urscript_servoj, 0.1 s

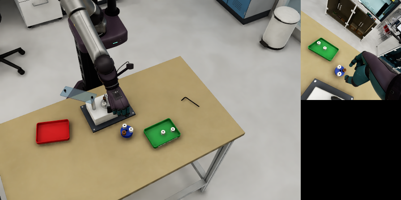R joints 40 38 41 88 -24 29 2, 646 -62 165, -3 6 -100, 100 7 -3, 19, tips 15 22 124, 16 70 126, 6 44 74, -10 40 66, -22 39 59. Torso joints 671. Base. Camera 1347 -325 1255, -52 29 -80, 43 90 5
servoj([0.6929, 0.6591, 0.7205, 1.5285, -0.4196, 0.5080, 0.0422])
rq_move(203)
set_thumb([0.015, 0.022, 0.124])
set_index([0.016, 0.070, 0.126])
set_middle([0.006, 0.044, 0.074])
set_ring([-0.010, 0.040, 0.066])
set_little([-0.022, 0.039, 0.059])
set_torso([0.671])
set_base([0.000, 0.000, 0.0000])

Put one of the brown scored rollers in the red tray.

servoj([0.3372, 0.4196, 0.2918, 1.6890, -0.5906, 0.5042, 0.8084])
rq_move(206)
set_thumb([0.015, 0.023, 0.124])
set_index([0.016, 0.071, 0.126])
set_ring([-0.009, 0.040, 0.066])
set_little([-0.021, 0.039, 0.059])
set_base([0.000, 0.000, -0.0001])
